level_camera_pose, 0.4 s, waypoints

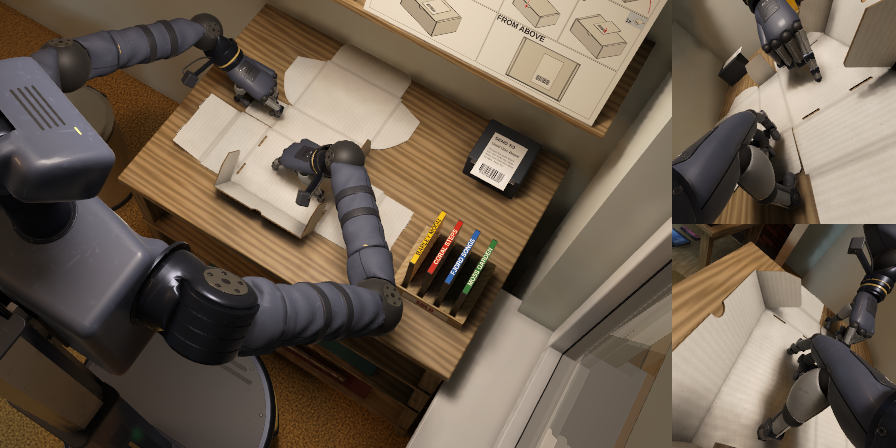R -38 1436 748, 0 100 1, -79 -1 61, 75, tips 15 -16 121, 15 105 123, 6 43 74, -10 40 66, -21 39 59. L -121 1443 925, 10 99 -5, -88 11 45, 32, tips 16 -14 108, 16 -78 107, 6 -44 74, -10 -40 66, -22 -39 59. Base. Camera 2228, 3 91 41, 100 -3 0
R491859437500600501421499561075t500500500i500500500m500500500r500500500l500500500 L470861481510599495412511545032t500500500i500500500m500500500r500500500l500500500 B500500500

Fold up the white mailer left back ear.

R491864436500600500420500561060t499510502i500486504 L473852480520597490413522544029t500497498
